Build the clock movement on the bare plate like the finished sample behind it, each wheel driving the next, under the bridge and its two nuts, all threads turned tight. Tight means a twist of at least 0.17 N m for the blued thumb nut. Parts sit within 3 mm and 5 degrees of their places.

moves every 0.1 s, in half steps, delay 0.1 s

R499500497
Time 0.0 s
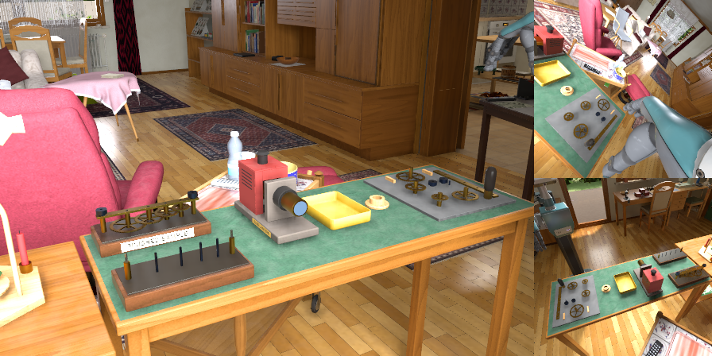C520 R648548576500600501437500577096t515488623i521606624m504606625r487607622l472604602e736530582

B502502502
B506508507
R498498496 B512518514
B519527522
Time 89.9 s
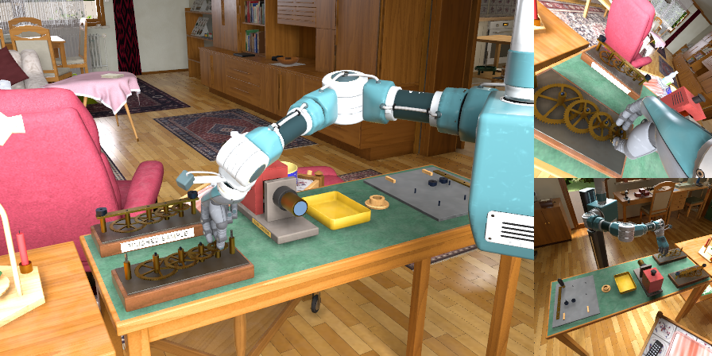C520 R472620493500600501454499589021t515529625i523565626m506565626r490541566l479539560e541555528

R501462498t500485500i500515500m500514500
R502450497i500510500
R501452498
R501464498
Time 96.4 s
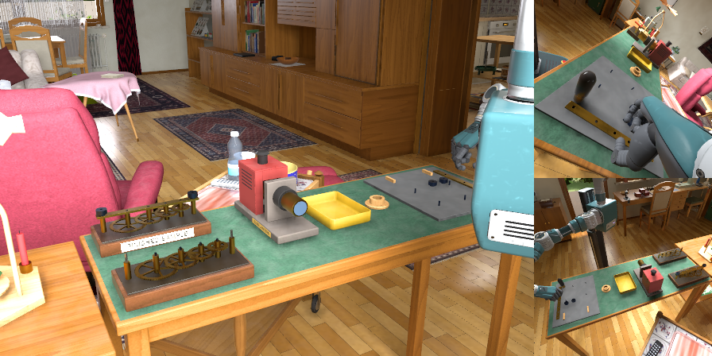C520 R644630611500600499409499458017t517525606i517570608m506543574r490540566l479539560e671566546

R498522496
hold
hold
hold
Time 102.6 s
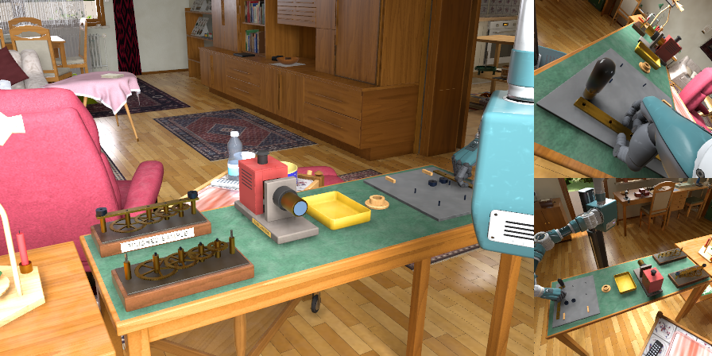C520 R643638607500600500409500458006t518532606i519561608m506544564r490542557l478541552e675568543

R505500484
R506500483
R505500484
R504500486
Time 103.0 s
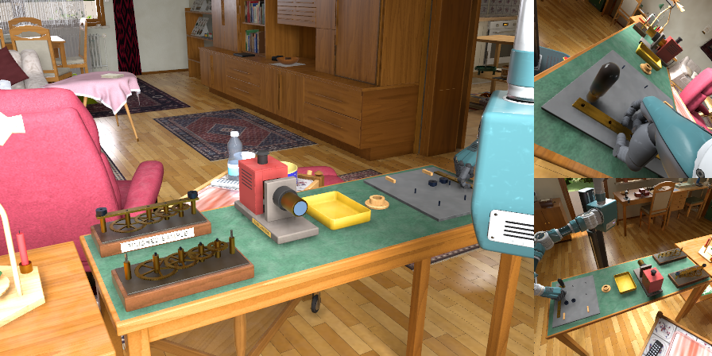C520 R644638604500600501409500458005t518532607i520560608m506544564r490543556l478541552e676568541

Ri500490494m500501499l500501499
hold
R499500497
hold
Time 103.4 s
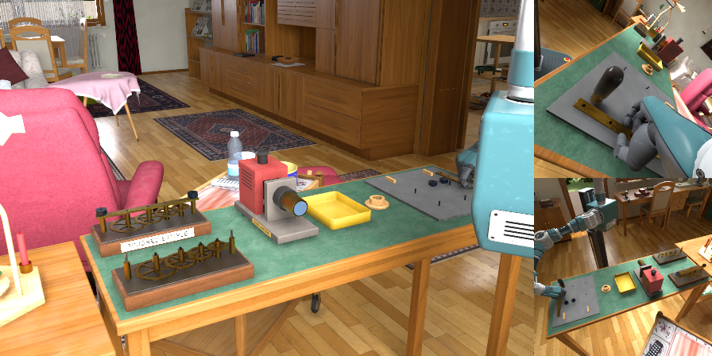C520 R645638603500600500409500458006t517532607i518561608m506545563r490543556l478542551e678568540

hold
Rt501505497i501494497
Rt500501500i500499500
Rt500499500i500501500
Rt500498500i500502500
Rt500497500i500503500
Rt500497500i500503500
Rt500493501i499509500m500499504r500498502l500499501
Rt500495500i499509500m500499506r500499504l501498505
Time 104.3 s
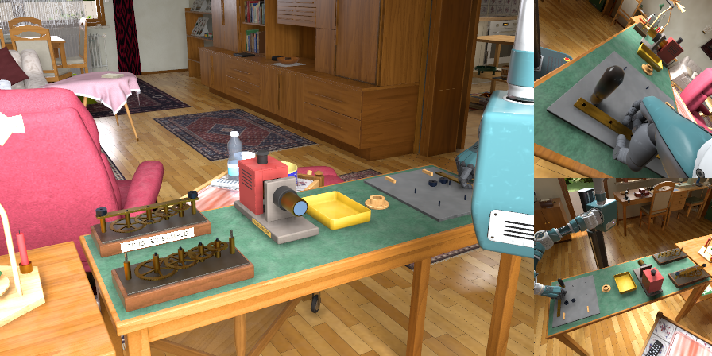C520 R645638603500600500409500458011t517529607i518564608m506545563r490543556l478542551e678568540

Ri498508500m500500506r500497505l500499504
Ri499505500m500500506r500499506l501498504
Rm500499505l501498503
Rt500501500m500499504r500500505l501499504
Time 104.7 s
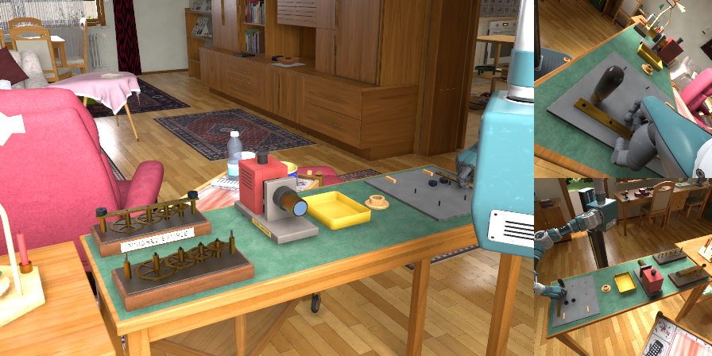C520 R645638603500600500409500458019t517524607i517573607m506544571r490540563l478540556e678568540

Rt500505498i500495499m500499501r500500502l500500502
Rt500509497i501491497m500500497r500501498l500501499
Rt501510497i502489497r500500497l501500497
Rt501506498i501493498m500500497r500500497l501501497
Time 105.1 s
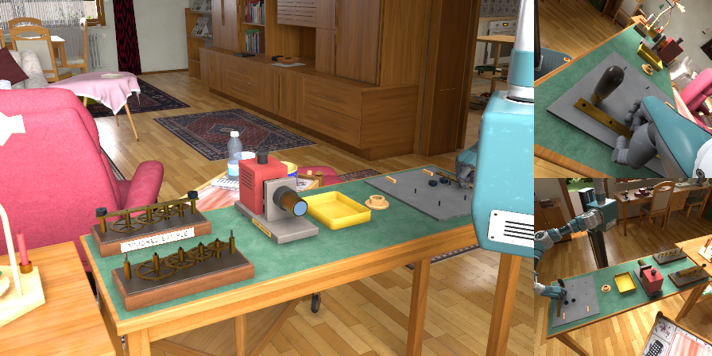C520 R645638603500600500409500458013t517529605i517569606m506543572r490540565l479539558e678568540

R496494502t500492502i499504503m500500504r500500502l500500502
R494488506t499489503i498507503r500500502
R492488514i499506503
R491492515t500497501i500502501r500500502l500500502
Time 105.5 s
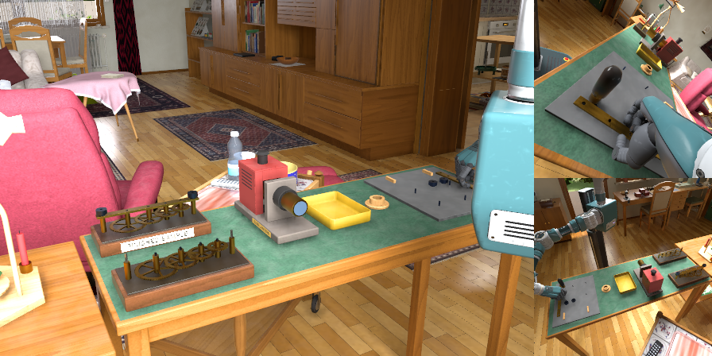C520 R644637604500600501409500458017t517525606i517569607m506543574r490540564l479539558e677568541

R491498511t500501500
R495498504
R498498499
hold
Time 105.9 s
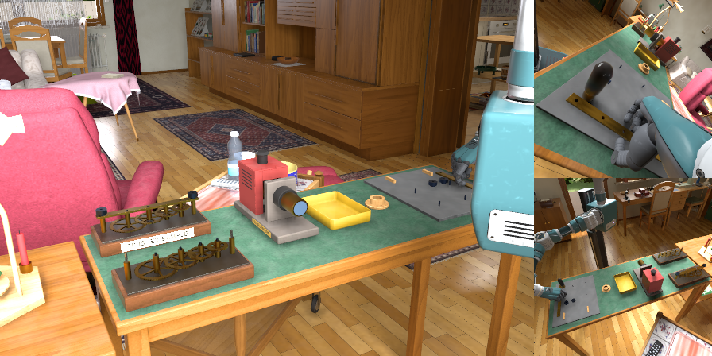C520 R643636607500600500409500458018t517524607i517570608m506543575r490540566l479539560e675568543

hold
R498500496
R495502497500498500500
R495506497
R496508500
